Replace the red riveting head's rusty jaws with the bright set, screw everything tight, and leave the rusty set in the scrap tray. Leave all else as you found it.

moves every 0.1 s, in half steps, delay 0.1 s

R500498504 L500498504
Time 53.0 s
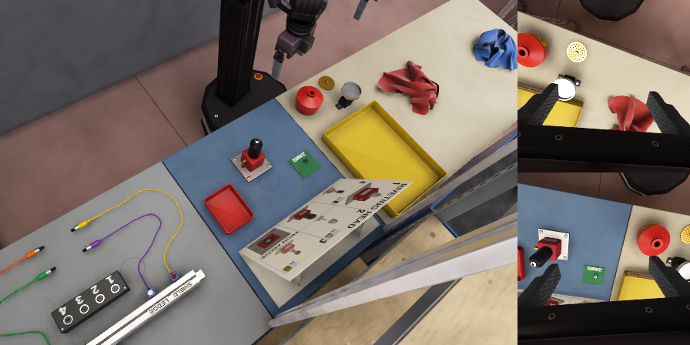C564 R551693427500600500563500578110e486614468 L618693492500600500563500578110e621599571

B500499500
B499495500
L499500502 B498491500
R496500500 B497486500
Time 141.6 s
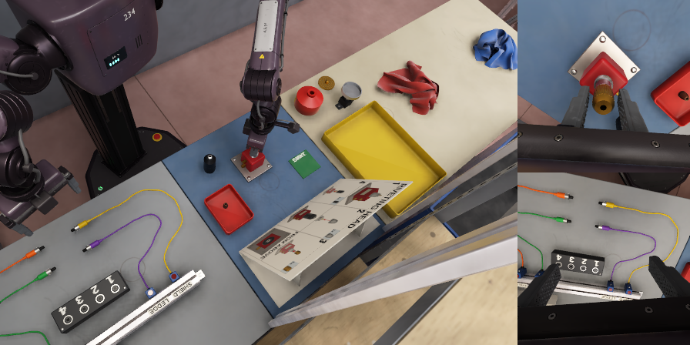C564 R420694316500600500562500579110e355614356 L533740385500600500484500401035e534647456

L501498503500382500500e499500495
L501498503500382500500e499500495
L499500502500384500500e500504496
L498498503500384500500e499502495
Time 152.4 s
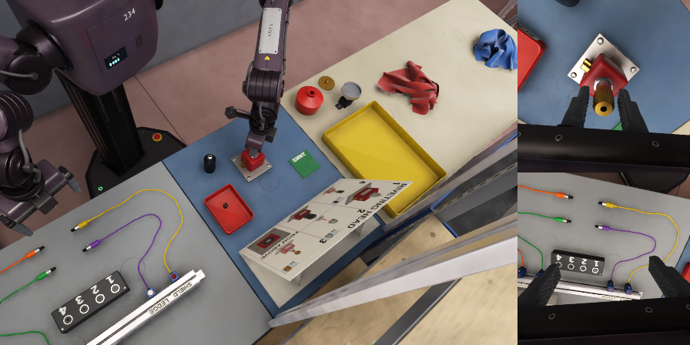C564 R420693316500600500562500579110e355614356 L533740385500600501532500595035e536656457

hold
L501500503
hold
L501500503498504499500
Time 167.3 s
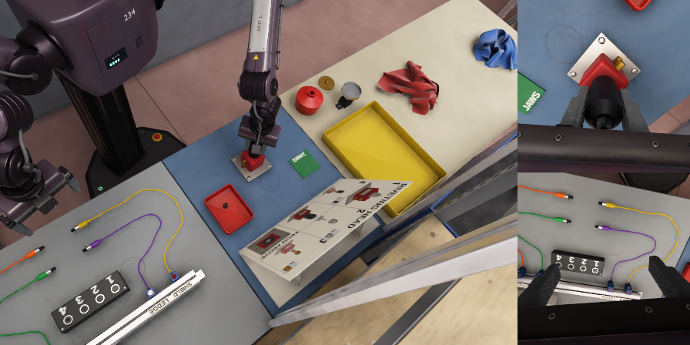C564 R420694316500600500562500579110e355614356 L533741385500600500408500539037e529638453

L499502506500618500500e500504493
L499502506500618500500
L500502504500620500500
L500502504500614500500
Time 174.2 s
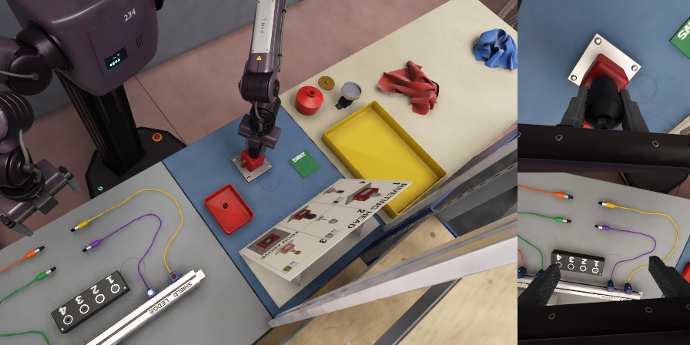C564 R420694316500600500562500579110e355614356 L533742385500600500587500451036e532642454

L498500503500618500500e488482489
L498500503500616500500
L497500505500616500500e495496493
L497500505500616500500e500506496
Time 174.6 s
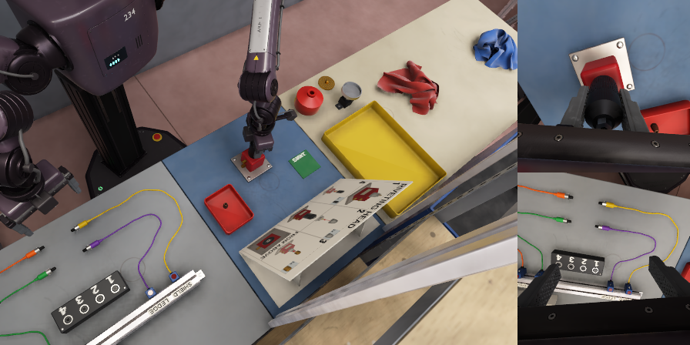C564 R420694316500600500562500579110e355614356 L533742385500600500515500401036e529638453

L497500505500618500500e502508497
L497500505500618500500e500504496
L497500505500616500500e502506497
L497500505500616500500e500504496
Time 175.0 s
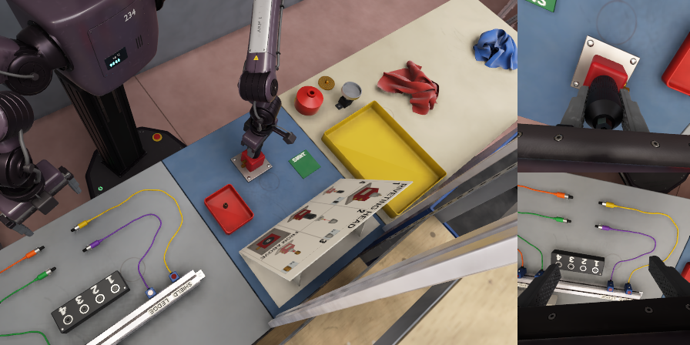C564 R420693316500600500562500579110e355614356 L533742385500600500432500427036e529638453

L497500505500618500500e497500494
L497500505500618500500e500504496
L497500505500616500500e500504496
L497500505500616500500e499502495
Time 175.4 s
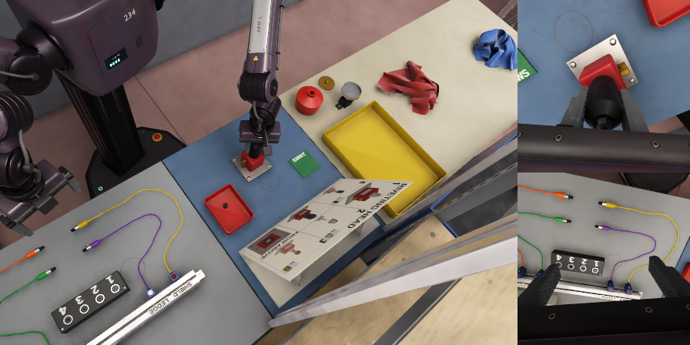C564 R420694316500600500562500579110e355614356 L533742385500600500400500507036e529638453

L499500506500616500500e500506496
L499500506500618500500e502506497
L499500506500616500500e500502496
L500500504500616500500
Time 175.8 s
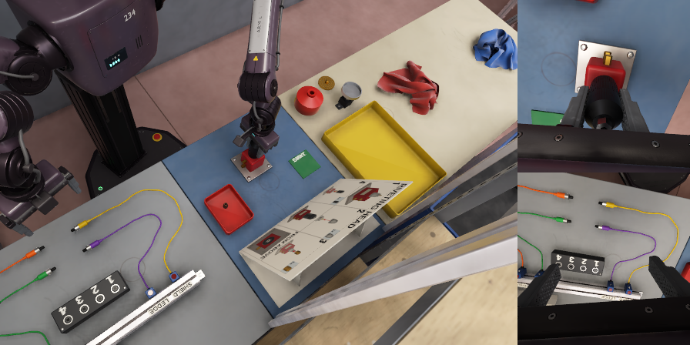C564 R420693316500600500562500579110e355614356 L533742385500600500444500583036e529638453

L500500504500614500500
L498500503500594500500e476472481
L498500503500572500500e448446465
L498500503500544500500e448448465
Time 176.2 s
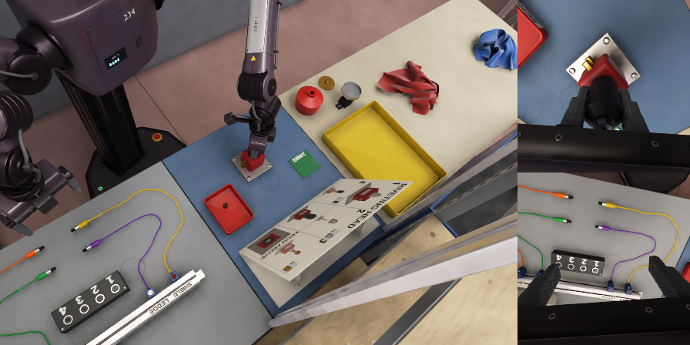C564 R420694316500600500562500579110e355614356 L533742385500600500522500597036e526633451

L500500504500516500500
hold
hold
L500500504500500500512
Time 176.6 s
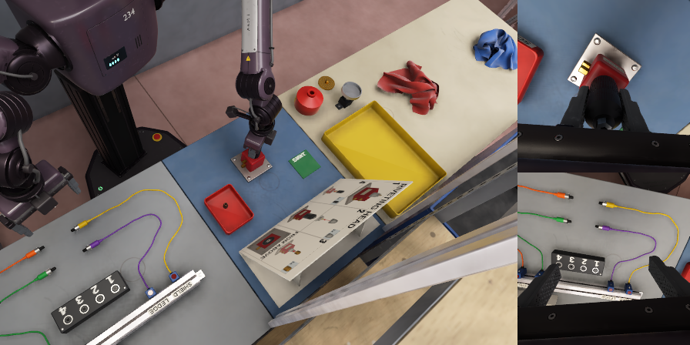C564 R420694316500600500562500579110e355614356 L533742385500600500541500591036e519626447

hold
hold
hold
L499498502500496500500
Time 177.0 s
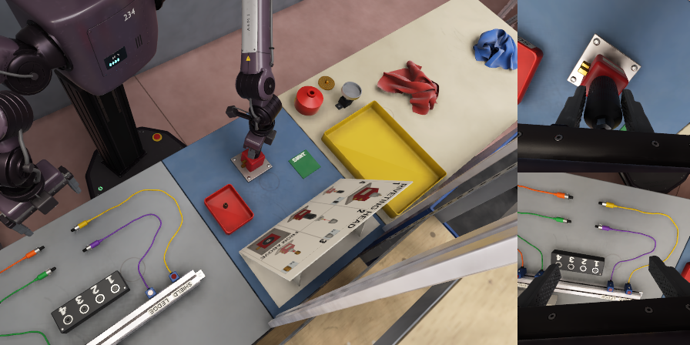C564 R420694316500600500562500579110e355614356 L533742385500600500542500591048e519626447

L499498502500474500500
L499498502498446499500
L499498502498418499500e530534515
L499500502500396500500e550562525
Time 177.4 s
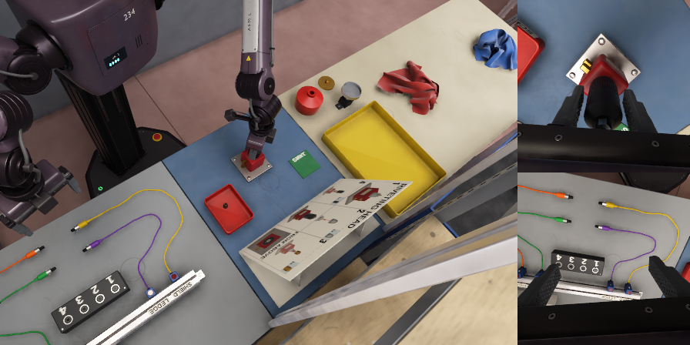C564 R420694316500600500562500579110e355614356 L533742385500600500522500598048e521628448

L502500504500384500500e549570524
L501500505500382500500
L498498503500384500500
L499498502500384500500
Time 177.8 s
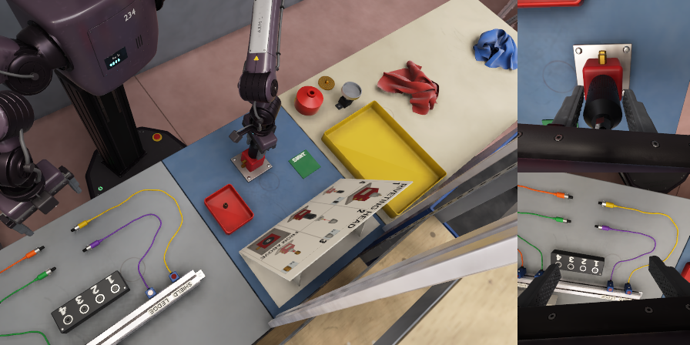C564 R420694316500600500562500579110e355614356 L533742385500600500441500581048e530640453

L499498502500384500500
L499498502500384500500e507520500
L499500502500384500500
L501500503500384500500
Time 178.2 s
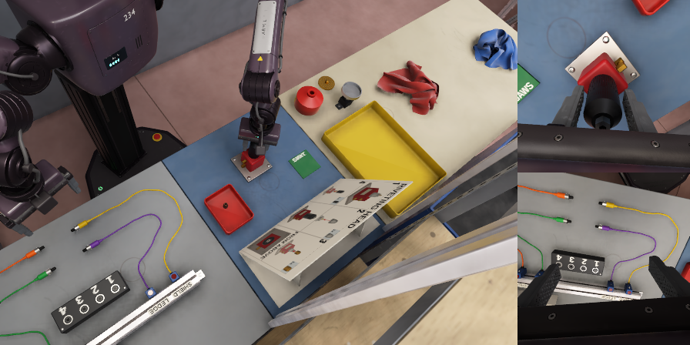C564 R420693316500600500562500579110e355614356 L533742385500600500400500504048e533645455

L500500504500384500500e505518499
L500498504501384498500e499500495
L498498503501384498500e499502495
L497498501500384500500e499502497
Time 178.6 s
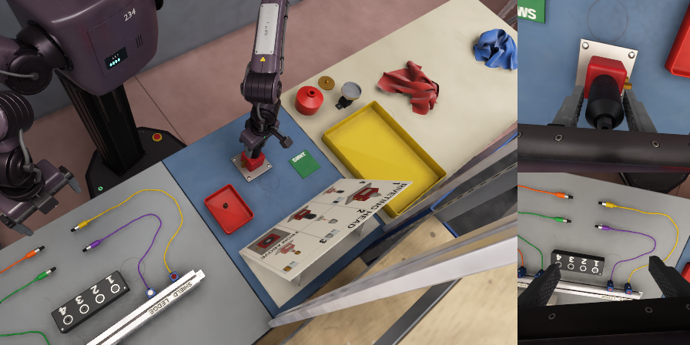C564 R420693316500600500562500579110e355614356 L533742385500600500435500424048e534648456

L499500502500384500500e499502497
L501498503500382500500e499500497
L500500504500382500500e499500497
L500500504500384500500e499500497
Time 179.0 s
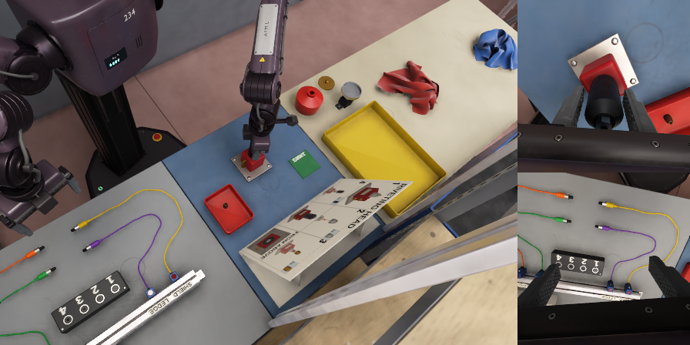C564 R420693316500600500562500579110e355614356 L533742385500600500518500402048e534649455

L498498503500384500500e499502497
L499498502500384500500e497496494
L499498502501384498500
L501498503501382498500e499500497
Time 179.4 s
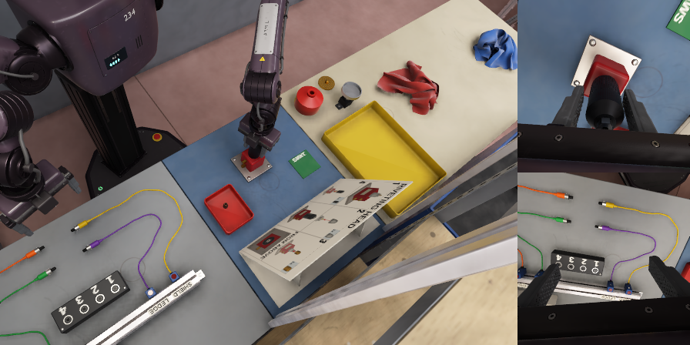C564 R420693316500600500562500579110e355614356 L533742385500600500588500453048e534648456

L500500504500382500500e499500497
L499498502498384499500e499500497
L500500504500384500500e501506498
L500498504500386500500
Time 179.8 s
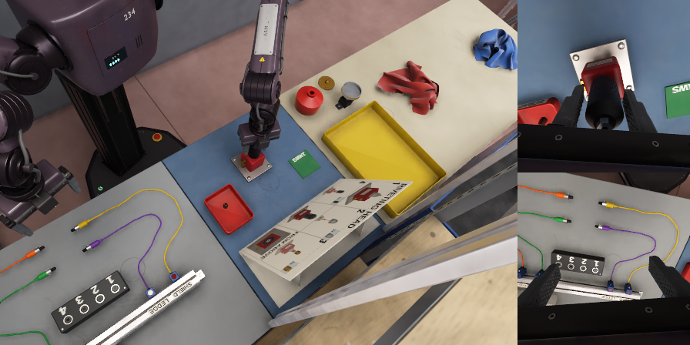C564 R420693316500600500562500579110e355614356 L533742385500600500592500540048e534649455

L499498502500402500500e504518500
L499500502498424499500e508532502
L499500502498450499500e511550504
L500500504500478500500
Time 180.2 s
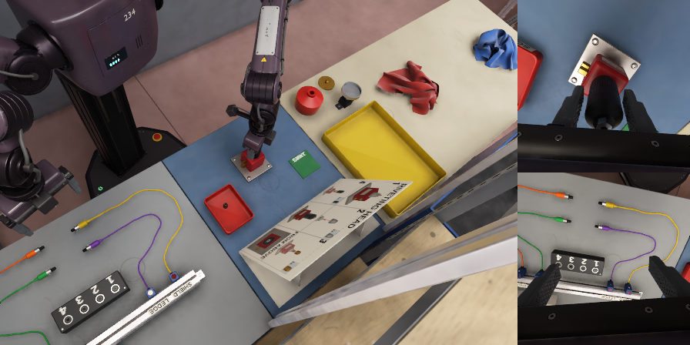C564 R420694316500600500562500579110e355614356 L533742385500600500540500591048e535653456

hold
hold
hold
hold
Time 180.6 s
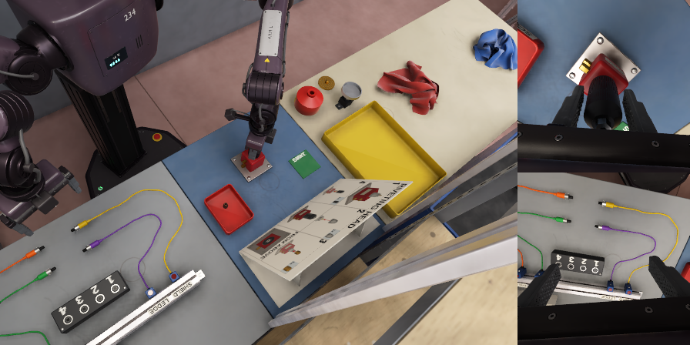C564 R420693316500600500562500579110e355614356 L533742385500600500531500595048e536657457

L501498503499500502460
L501498503499500502460
L500500504500500500460
hold
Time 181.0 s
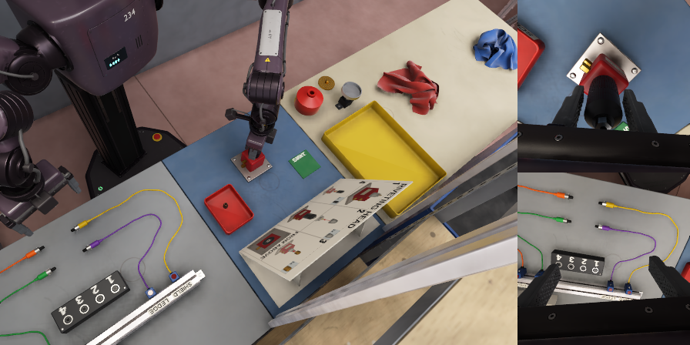C564 R420693316500600500562500579110e355614356 L533742385500600500531500595048e536657457

L498500503500500500463
hold
L500500504500504500500
L498500503500530500500e493476492
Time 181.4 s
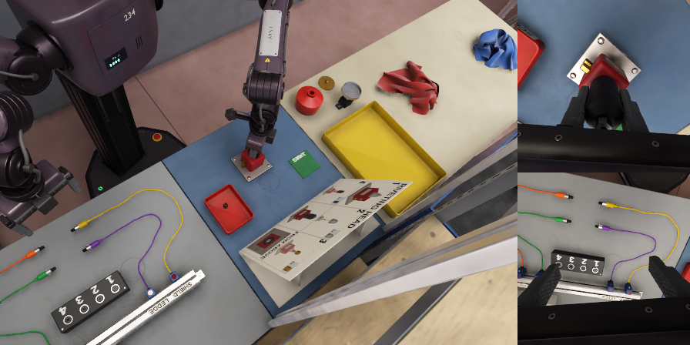C564 R420694316500600500562500579110e355614356 L533742385500600500531500595036e536657457

L498500503500560500500e488456489
L498500503500588500500e486458487
L498500503500608500500
L498500503500616500500
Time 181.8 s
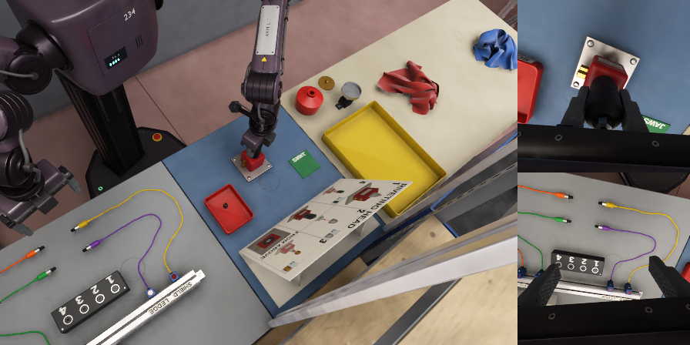C564 R420694316500600500562500579110e355614356 L533742385500600500568500574036e535650456

L498500503500616500500e489474491
L498500503500616500500
L498500503500618500500
L498500503500618500500
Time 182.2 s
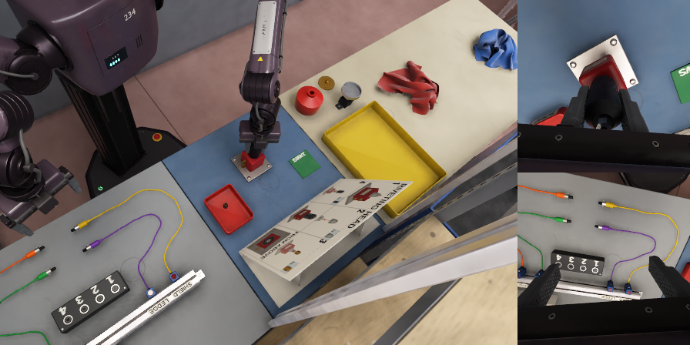C564 R420694316500600500562500579110e355614356 L533742385500600500600500494036e532644455

L498500503500618500500
L498500503500616500500
L498500503500616500500
L498500503500618500500e494492494
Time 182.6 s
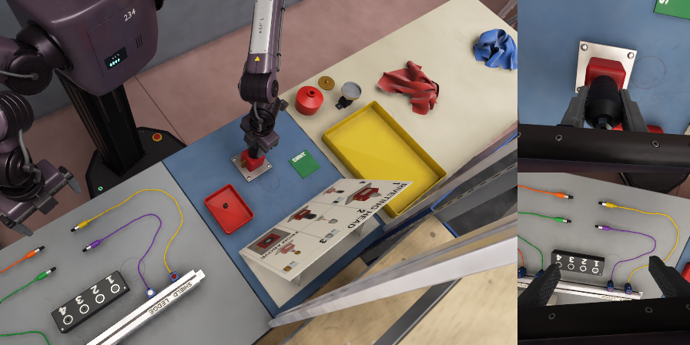C564 R420694316500600500562500579110e355614356 L533742385500600500557500418036e530640453

L497500505500618500500e499500495
L497500505500616500500e500504496
L497500505500616500500e500504496
L497500505500618500500e499502495
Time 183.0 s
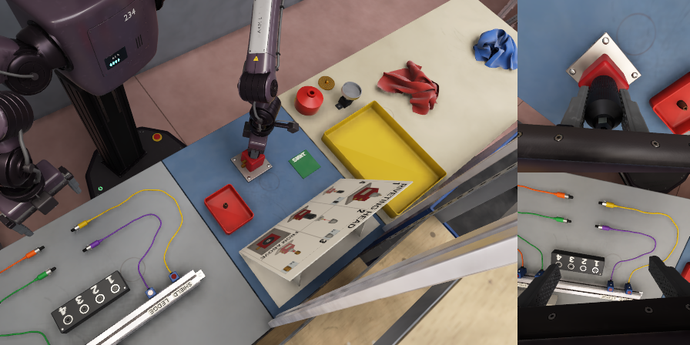C564 R420694316500600500562500579110e355614356 L533742385500600500471500404036e529638453

L497500505502618501500e499504495
L497500505502616501500e502508497
L497500505502616501500
L497500505502618501500e499500495
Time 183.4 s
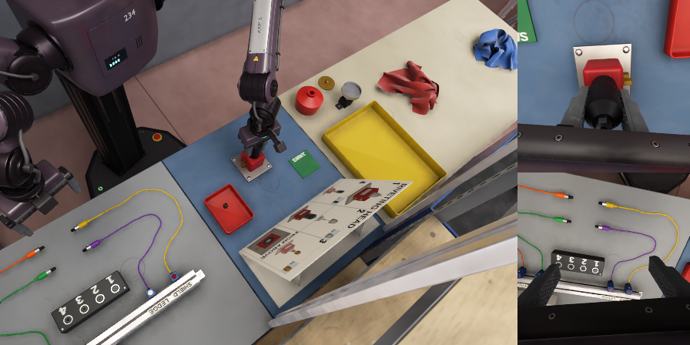C564 R420694316500600500562500579110e355614356 L533742385500600500407500463036e530639453

L497500505500618500500e502508497
L499500506500616500500e499502495
L499500506500616500500e498502492
L499500506500616500500e501506494
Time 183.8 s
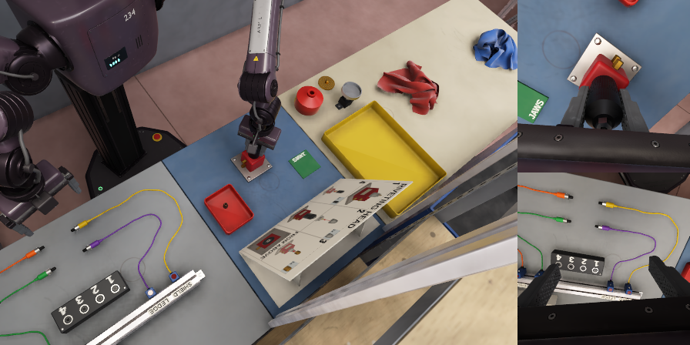C564 R420694316500600500562500579110e355614356 L533742385500600500413500550036e529638453

L499500506500618500500e498502492
L500500504500618500500
L500500504500612500500
L498500503500594500500e478474482
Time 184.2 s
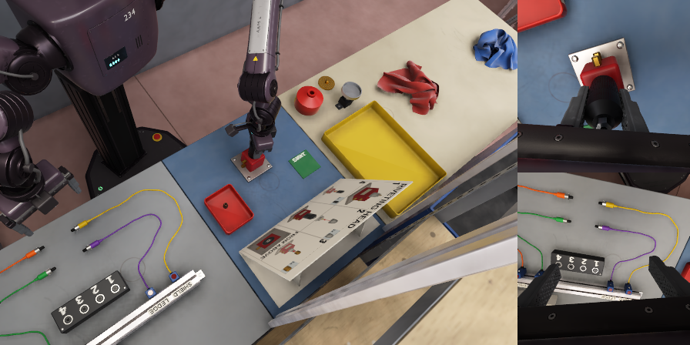C564 R420694316500600500562500579110e355614356 L533743385500600500485500599036e528637452

L498500503500574500500e451448465
L498500503501548498500e448448465
hold
L500500504500506500500
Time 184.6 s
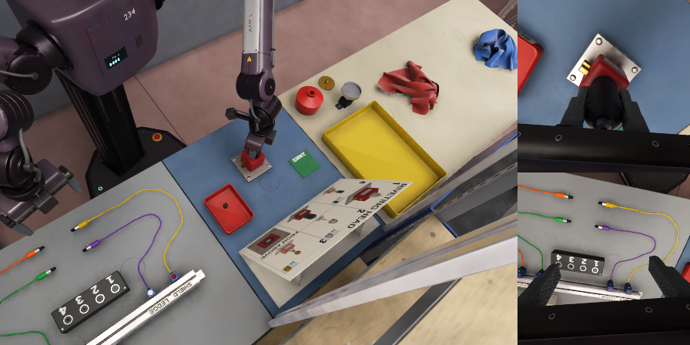C564 R420693316500600500562500579110e355614356 L533743385500600500538500592037e520627447

hold
L500500504500502500533
hold
hold
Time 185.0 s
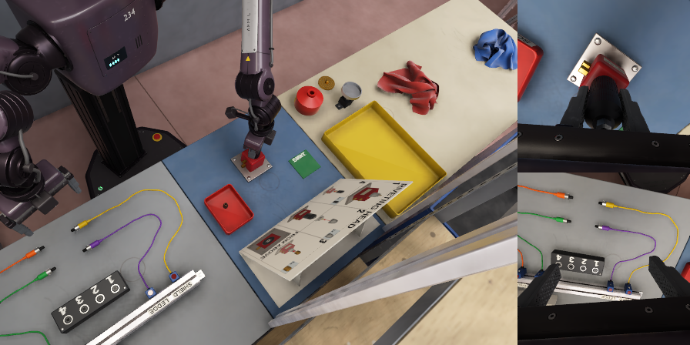C564 R420694316500600500562500579110e355614356 L533743385500600500540500592037e520627447

hold
hold
hold
L500496500
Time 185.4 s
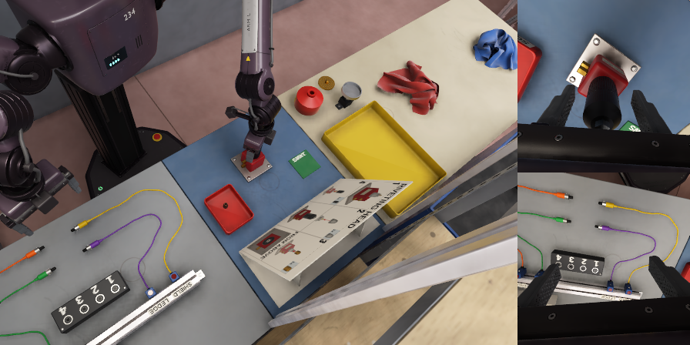C564 R420693316500600500562500579110e355614356 L533743386500600500541500591070e520627447

L499482502500492500500
L499460502500482500500
L501432503500476500500
L500406504500472500500
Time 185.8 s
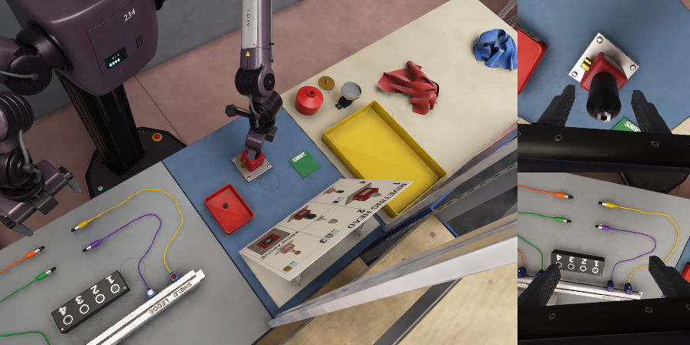C564 R420694316500600500562500579110e355614356 L533737385500600500532500595070e519625449

L492392514500470500500
L483392525500470500500
L470408543500470500500
L459430559502470501500
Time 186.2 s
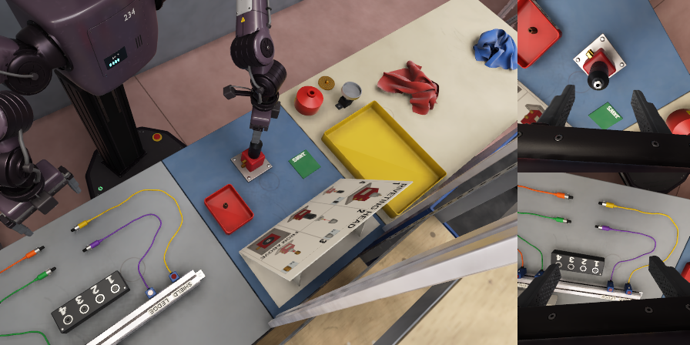C564 R420694316500600500562500579110e355614356 L531714389501600500510500600070e515615458

L460456558501472503500e503490559
L469478545500476500500e512504544
L485494526500486500500
L495500509
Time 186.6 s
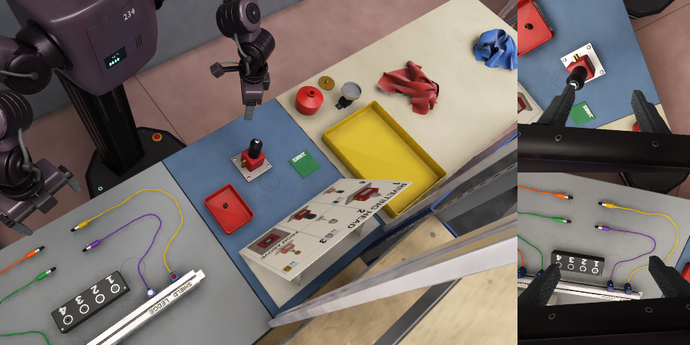C564 R420693317500600500562500579110e355614356 L523705399501600500490500600070e514612472

hold
hold
hold
hold
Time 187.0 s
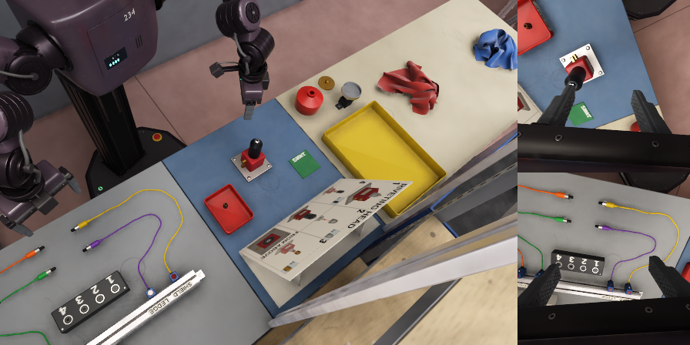C564 R420694316500600500562500579110e355614356 L523705399500600500490500599070e514612473

hold
L499500506
hold
hold
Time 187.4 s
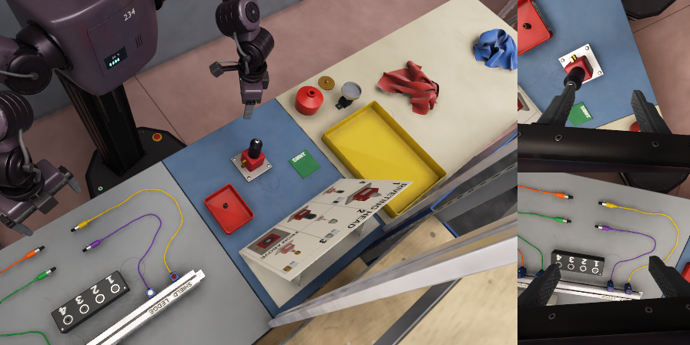C564 R420693316500600500562500579110e355614356 L522706400500600500490500599070e514612473

hold
hold
hold
hold
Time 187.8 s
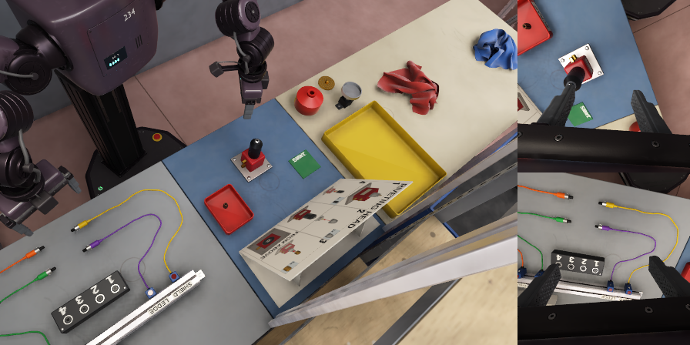C564 R420693316500600500562500579110e355614356 L522706400500600500490500599070e514612473

hold
hold
hold
hold
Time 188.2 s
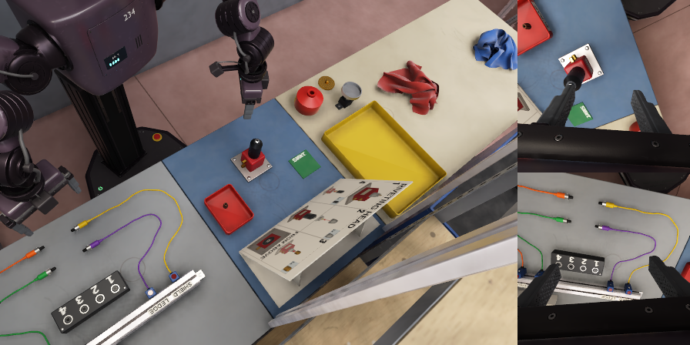C564 R420693316500600500562500579110e355614356 L522706400500600500490500599070e514612473

done
